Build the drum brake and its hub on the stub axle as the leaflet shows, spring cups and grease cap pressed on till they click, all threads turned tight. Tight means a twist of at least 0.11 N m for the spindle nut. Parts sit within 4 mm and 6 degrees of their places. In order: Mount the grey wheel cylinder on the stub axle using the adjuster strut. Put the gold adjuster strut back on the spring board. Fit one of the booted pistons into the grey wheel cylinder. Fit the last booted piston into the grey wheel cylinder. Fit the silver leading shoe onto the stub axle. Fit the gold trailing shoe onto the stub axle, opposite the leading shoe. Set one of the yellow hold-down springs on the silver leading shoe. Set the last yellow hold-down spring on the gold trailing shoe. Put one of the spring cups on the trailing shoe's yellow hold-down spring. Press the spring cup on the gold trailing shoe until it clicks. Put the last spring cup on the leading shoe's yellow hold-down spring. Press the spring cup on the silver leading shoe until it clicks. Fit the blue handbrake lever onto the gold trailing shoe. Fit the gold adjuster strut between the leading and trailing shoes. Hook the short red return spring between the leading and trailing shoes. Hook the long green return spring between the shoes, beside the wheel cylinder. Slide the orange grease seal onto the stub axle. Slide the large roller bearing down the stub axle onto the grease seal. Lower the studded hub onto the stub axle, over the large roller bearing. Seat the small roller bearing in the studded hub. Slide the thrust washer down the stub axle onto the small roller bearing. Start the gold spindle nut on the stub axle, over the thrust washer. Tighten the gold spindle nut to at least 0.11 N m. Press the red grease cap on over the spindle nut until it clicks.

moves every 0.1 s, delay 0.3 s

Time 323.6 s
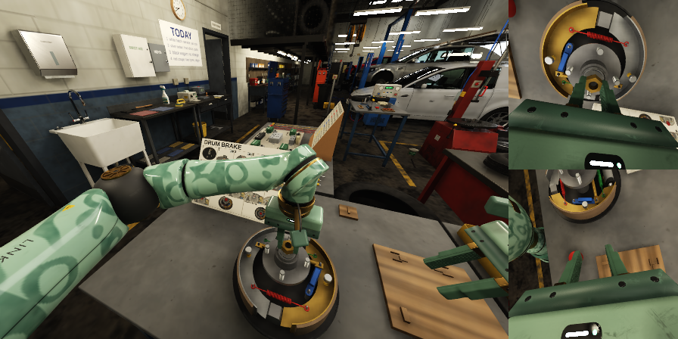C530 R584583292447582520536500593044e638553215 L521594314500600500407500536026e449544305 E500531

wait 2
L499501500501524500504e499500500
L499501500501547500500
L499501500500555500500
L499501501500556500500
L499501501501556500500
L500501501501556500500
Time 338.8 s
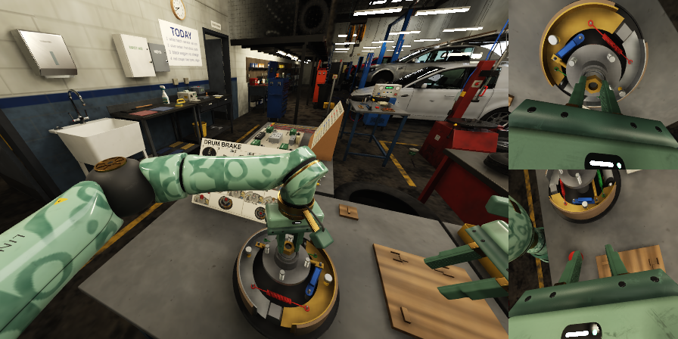C530 R584583292447582520536500593044e638553215 L521594314501600500400501502027e448539305 E500531

L500499501501555500500
L500499501501554500500
L501499501501554500500
L501499501501556500500
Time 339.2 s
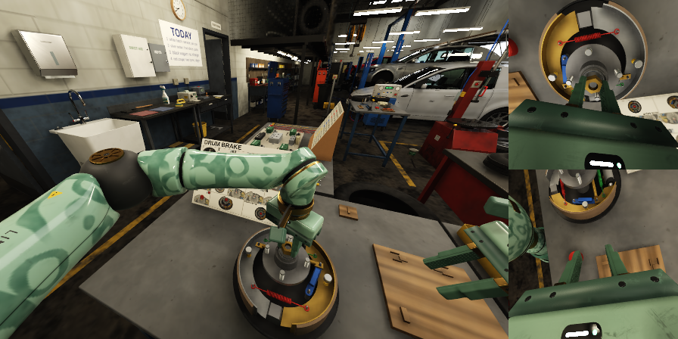C530 R584583293447582520536500593044e638553215 L521595314500600499435501576027e449536304 E500531

L501499501501556500500e501495499
L501499501501556500500
L501499501501555500500
L501499501501555500500
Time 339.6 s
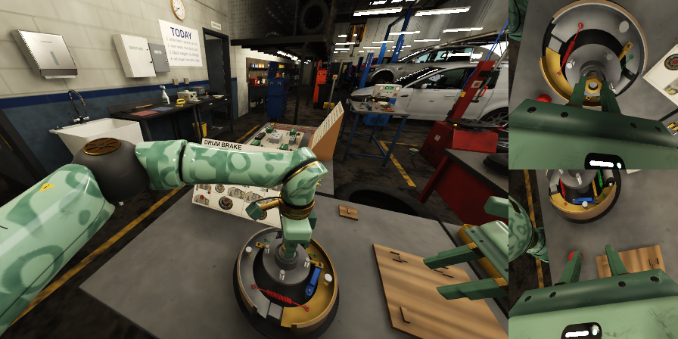C530 R584583293447582520536500593044e638553215 L521595314500600499513501599027e449531304 E500531

L501499500501555500500
L501499500501556500500
L501499500501555499500
L501499500501555499500
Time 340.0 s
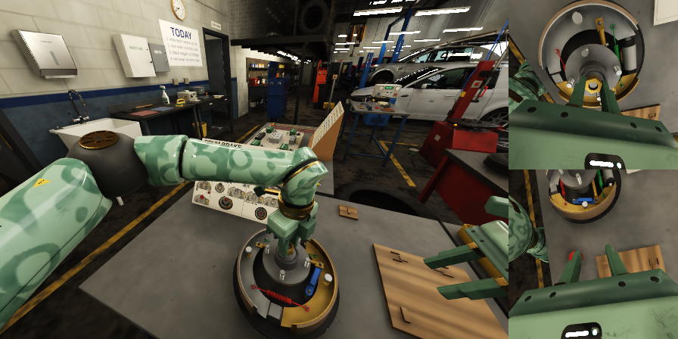C530 R584583292447582520536500593044e638553215 L521595314500600499583501556027e450529303 E500531

L501499500501555500500
L501499500501548500500
L501499500501535500500
L501499500501520500500
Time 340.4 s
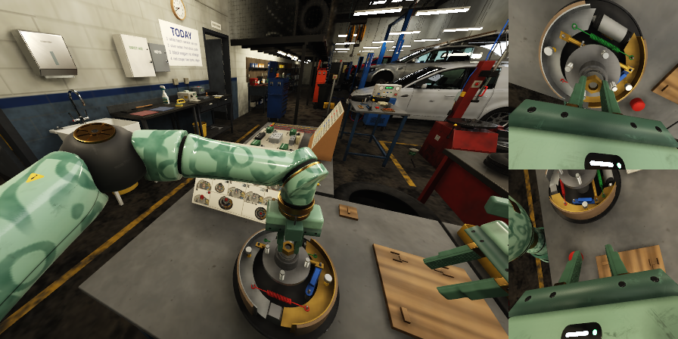C530 R584583292447582520536500593044e638553215 L521595314500600500597500475027e450526302 E500531

hold
L501499500500502500500
hold
hold
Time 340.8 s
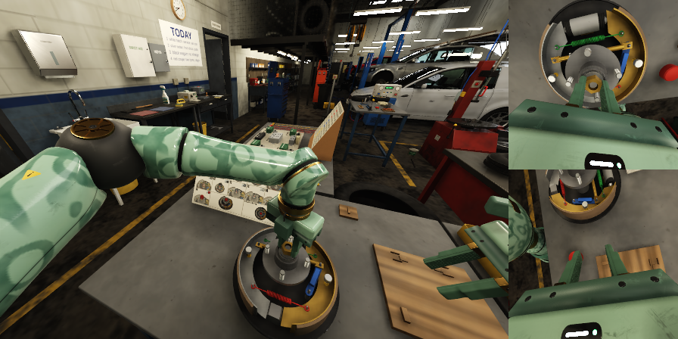C530 R584583292447582520536500593044e638553215 L521595314500600500570500428027e451525302 E500531

hold
L501499500501499500516
Le498504501
L501499499
hold
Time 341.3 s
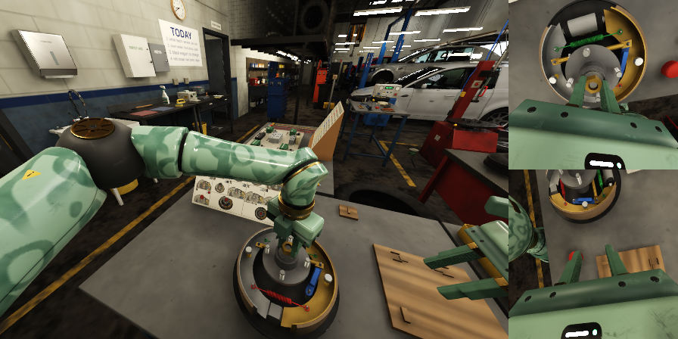C530 R584583292447582520536500593044e638553215 L521595314500600500568500427027e451524302 E500531

L499499499500487499500
L500500500500465499500
L500500500499450500500
L500500500499445500500
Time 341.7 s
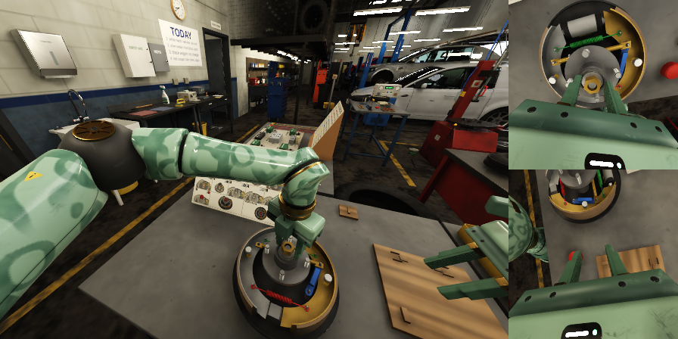C530 R584583292447582520536500593044e638553215 L521595314500600500569500427043e451525302 E500531

L499500500500445500500
L499499500500445499500
L499499500500445499500
L499500500500445500500
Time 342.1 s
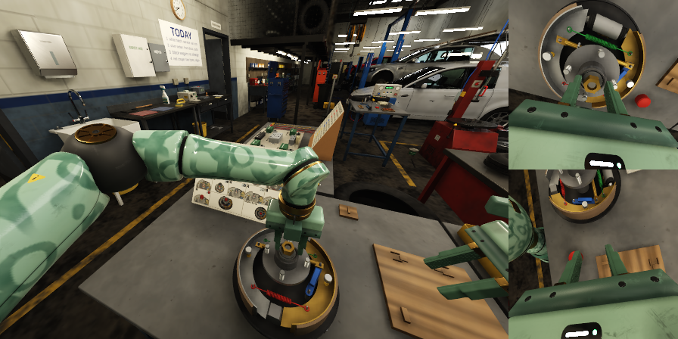C530 R584583292447582520536500593044e638553215 L521595314500600500599500485043e450527302 E500531

L500500499500444500500
L500500499500445499500e498508502
L499500499500445499500
L499500500500445500500
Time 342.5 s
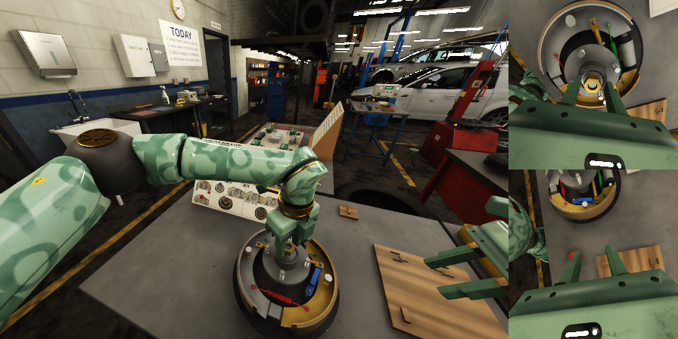C530 R584583292447582520536500593044e638553215 L521595314500600500577500564043e450529303 E500531

L500499500500445500500
L500499499500445500500e500512502
L499500499500445499500
L499500499500445499500
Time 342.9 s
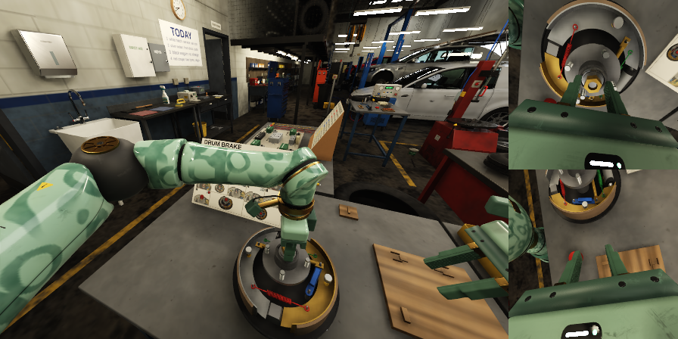C530 R584583292447582520536500593044e638553215 L521595314500600500503500600043e449532304 E500531

L500500499500445500500
L500500500500445500500
L500500500500445500500
L500500499500445500500
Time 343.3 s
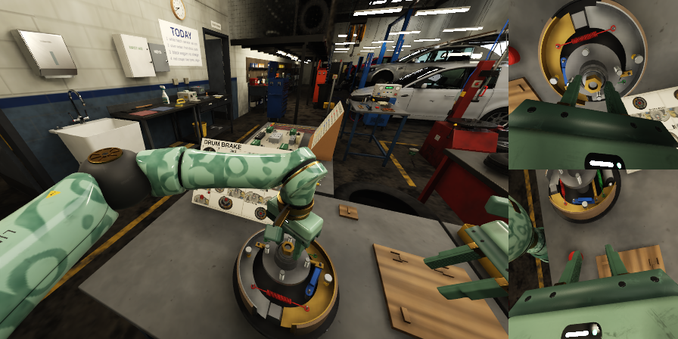C530 R584583292447582520536500593044e638553215 L521595314501600500427500568043e448536304 E500531

L500500499500446499500
L500500499500445499500
L500499499499445500500
L500499500499445500500e503515500
